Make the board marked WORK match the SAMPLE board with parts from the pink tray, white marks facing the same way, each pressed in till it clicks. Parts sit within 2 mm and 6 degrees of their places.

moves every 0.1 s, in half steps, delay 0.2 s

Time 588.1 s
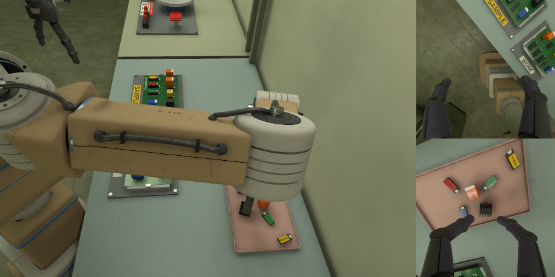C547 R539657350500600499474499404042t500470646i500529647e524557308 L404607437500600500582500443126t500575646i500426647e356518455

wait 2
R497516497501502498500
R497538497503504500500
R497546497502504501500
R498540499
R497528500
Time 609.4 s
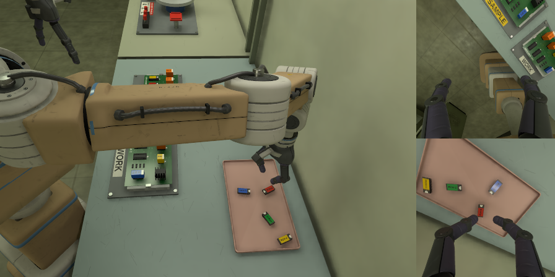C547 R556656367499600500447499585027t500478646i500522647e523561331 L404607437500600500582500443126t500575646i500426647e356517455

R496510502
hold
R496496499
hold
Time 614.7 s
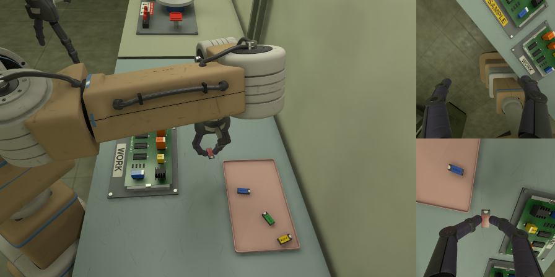C547 R511650384501600500405501467011t500486645i500513646e521554339 L404607437500600500582500443126t500575646i500426647e356517455

R390496538500416503500e456492580
R388498539500414500500e446494585
R387500541500414500500
R388506539500420500500
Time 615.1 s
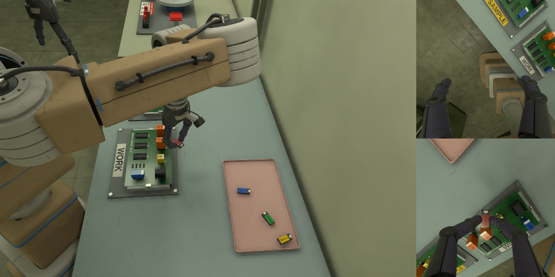C547 R487650393500600499444500417011t500486645i500513646e513552355 L404607437500600500582500443126t500575646i500426647e356517455

R399516535500434500500
R431538523500460500500
R467556508502484501500
R492548501
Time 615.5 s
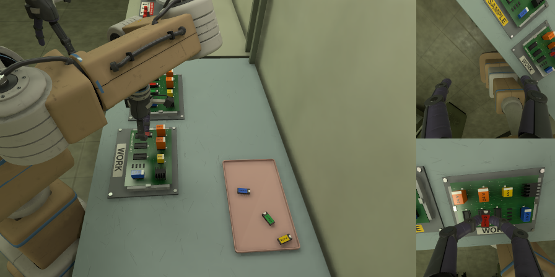C547 R463652402501600499501499400011t500486645i500513646e498554373 L404607437500600500582500443126t500575646i500426647e356517455

R500532497
R501514498
hold
hold
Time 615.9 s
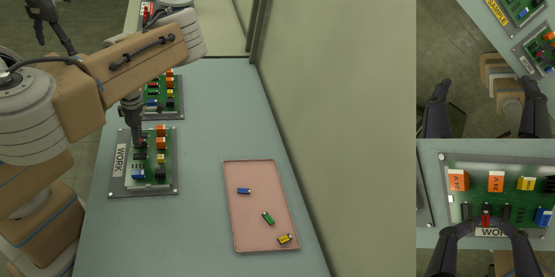C547 R459662403500600499509499400011t500486645i500513646e493561377 L404607437500600500582500443126t500575646i500426647e356517455

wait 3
R501498496
R503498497
R503498497
hold
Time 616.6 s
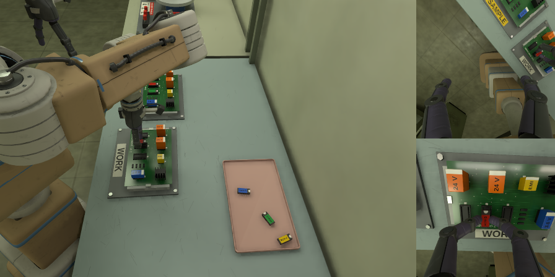C547 R459663403500600500508500400011t500486645i500513646e493562376 L404607437500600500582500443126t500575646i500426647e356517455

hold
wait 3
R497502497497500500500
R497506497
R498506496
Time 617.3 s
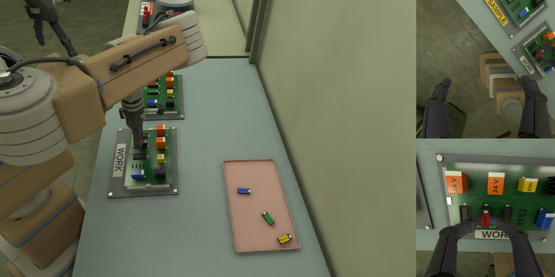C547 R460663403500600500508500400011t500486645i500513646e494562376 L404607437500600500582500443126t500575646i500426647e356517455

R500506497
R500504497
R498502499
R498502499
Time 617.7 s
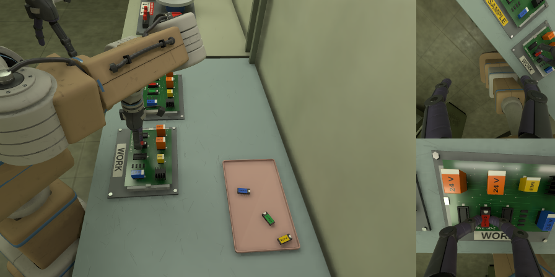C547 R460665403500600498508498400011t500486645i500513646e493563376 L404607437500600500582500443126t500575646i500426647e356517455

hold
hold
Rt500504499i500494498
R498500499500500500500t500501500i500500501
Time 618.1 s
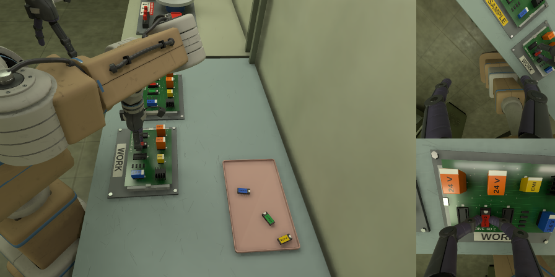C547 R460666403500600498508498400011t500486645i500513646e493564377 L404607437500600500582500443126t500575646i500426647e356517455

Rt500498500i500502500
Rt500497500i500503500
hold
hold
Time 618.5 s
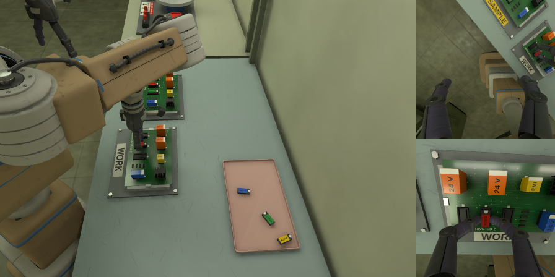C547 R460666403500600498508498400014t500484646i500515646e493564377 L404607437500600500582500443126t500575646i500426647e356517455

Ri500501500
Ri500501500
R500490497
R500480497
R500478497t500504501i500497501
R500482497
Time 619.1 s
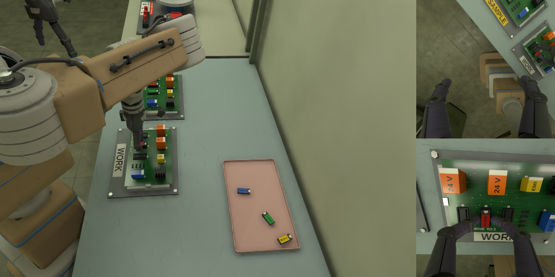C547 R460665403500600498508498400018t500482646i500517646e493564377 L404607437500600500582500443126t500575646i500426647e356517455

Rt500505500i500496500
Rt500506500i500495500
Rt500506500i500495500
R498502499t500505500i500495500
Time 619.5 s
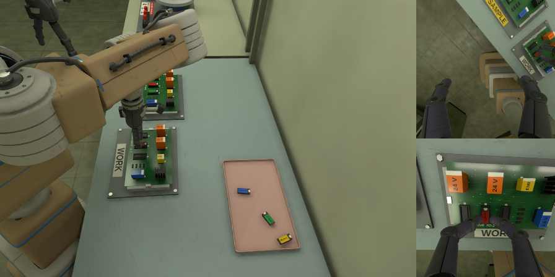C547 R460662403500600498508498400012t500486646i500515647e493561376 L404607437500600500582500443126t500575646i500426647e356517455

R498506499t500505500i500495500
R500508497i500495500
R500508497t500501499i500498499
R500508497t500505497i500492496
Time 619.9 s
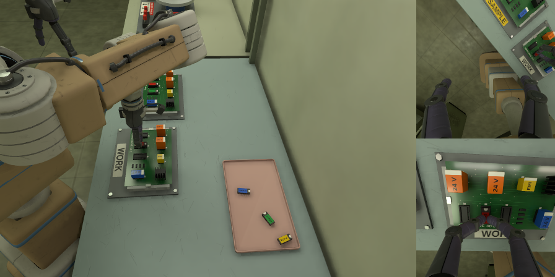C547 R460663403500600498508498400000t500493646i500509647e493562377 L404607437500600500582500443126t500575646i500426647e356517455

Rt500507496i500488494
R500506497t500508496i500487494
Rt500509496i500486494
Rt500510496i500484493
hold
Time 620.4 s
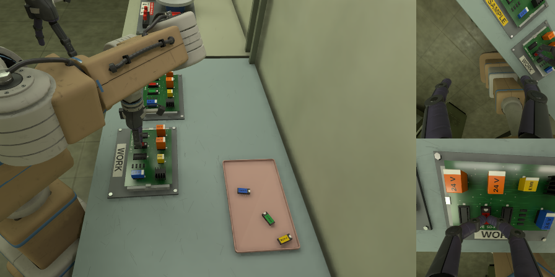C547 R460664403500600498508498400000t500493646i500510647e493563377 L404607437500600500582500443126t500575646i500426647e356517455

Rt500512495i500482492
Rt500512494i500480491
R500502497t500510495i500482492
R500496497t500503498i500491496
R500484497t500495500i500501499
R500468497t500492500i500505500
R511452491t500486501i500512501e514460493
R529438478500498500500t500478501i500522501
R558442460500494500500t500482500i500519500
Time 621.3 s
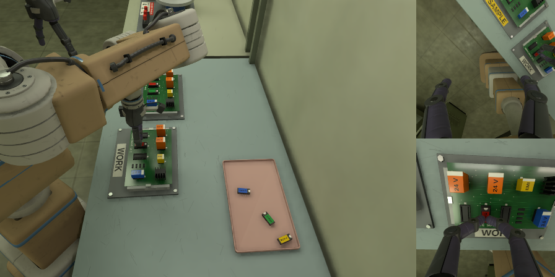C547 R460661403500600498508498400003t500490646i500509646e494560376 L404607437500600500582500443126t500575646i500426647e356517455

R589466441500488500500
R606486430499484502500
R610494428499484502500
R610498428498484499500
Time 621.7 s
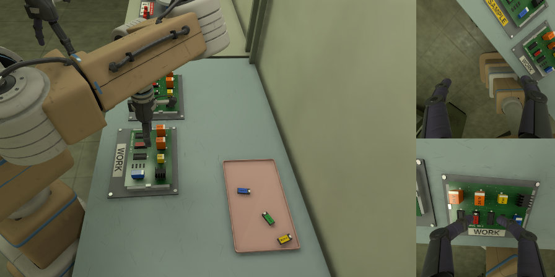C547 R472650395501600499513499401045t500468646i500530647e505551366 L404607437500600500582500443126t500575646i500426647e356517455

R606498430498484499500i500501500
R608498429500486500500e543508387
R608496431501486498500e531514392
R609498430501484498500e519514401
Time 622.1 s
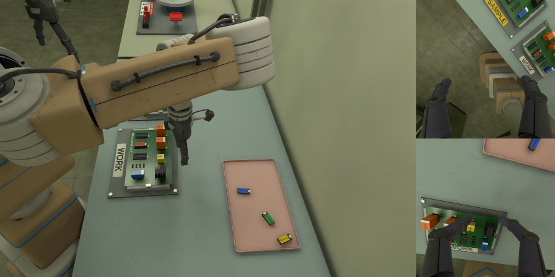C547 R496650380500600499525499403048t500467646i500532646e519549343 L404607437500600500582500443126t500575646i500426647e356517455

R610498428498484499500e512508408
R608498429498484499500
R606496433501482498500e500510435
R608502431501482498500e499518449
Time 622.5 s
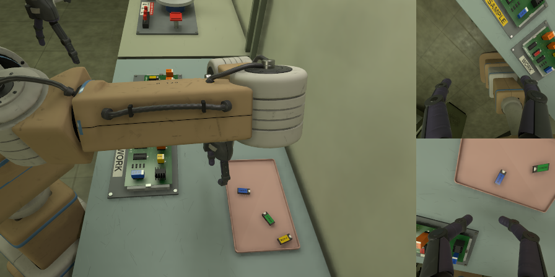C547 R521650364500600499536499407049t500467646i500532646e524551320 L404607437500600500582500443126t500575646i500426647e356517455

R605512432500484497500e499516473
R590528440500486497500e500514497
R566546459500490497500
R537548478500494497500
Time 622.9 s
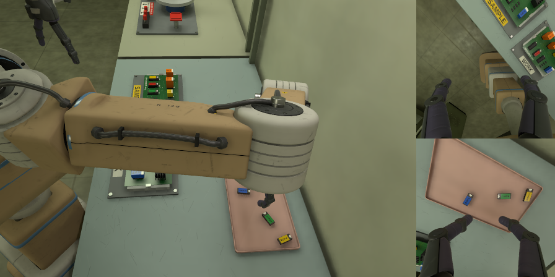C547 R544652349499600500547500412049t500467646i500533646e524554308 L404607437500600500582500443126t500575646i500426647e356517455

R512538492500496497500
R498522499
hold
hold
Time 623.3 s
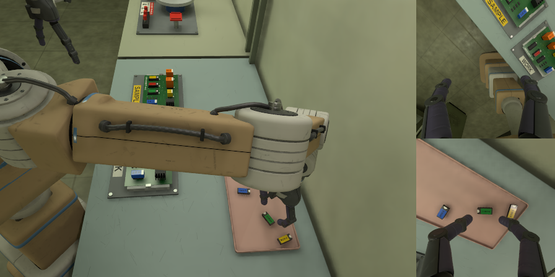C547 R555662343499600500551500414049t500467646i500533646e524559311 L404607437500600500582500443126t500575646i500426647e356517455

hold
hold
hold
R493496502
hold
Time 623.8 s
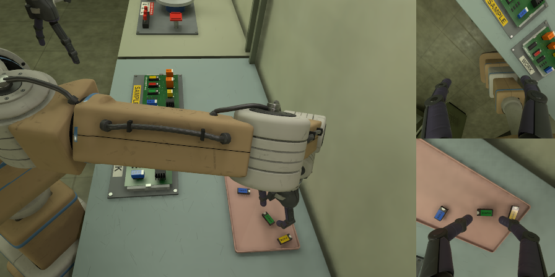C547 R555663343500600500552500414049t500467646i500533646e524559311 L404607437500600500582500443126t500575646i500426647e356517455

hold
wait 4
R498510499
R498522499
R498526499
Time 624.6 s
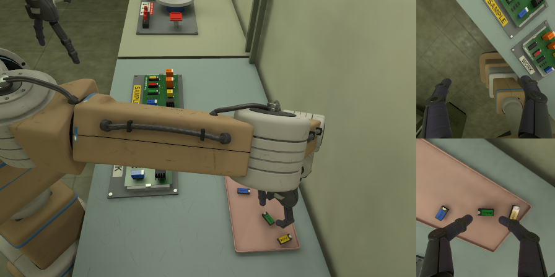C547 R554663344500600500552500414049t500467646i500533646e524559311 L404607437500600500582500443126t500575646i500426647e356517455

R497526500
R497518500
R497510497
hold
